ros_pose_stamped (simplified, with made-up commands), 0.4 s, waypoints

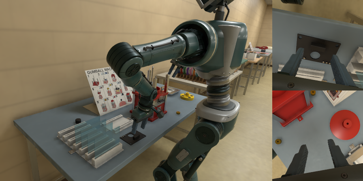R 356 -252 951, 26 30 -92, 90 -41 12, 44. L 221 290 787, 21 -1 -98, 6 100 0, 58. Base. Camera -232 909 1255, 58 -74 -33, -77 -63 6
right_pose: {position: {x: 0.3556, y: -0.2523, z: 0.9511}, orientation: {x: -0.817, y: -0.540, z: -0.194, w: 0.056}}
right_gripper: {position: 0.0436}
left_pose: {position: {x: 0.2212, y: 0.2901, z: 0.7869}, orientation: {x: 0.029, y: 0.994, z: -0.004, w: 0.104}}
left_gripper: {position: 0.0576}
base: {forward: 0.0000, left: 0.0000, turn_left: 0.000}

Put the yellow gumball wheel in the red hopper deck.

right_pose: {position: {x: 0.3204, y: -0.3771, z: 0.8898}, orientation: {x: -0.840, y: -0.455, z: -0.275, w: 0.105}}
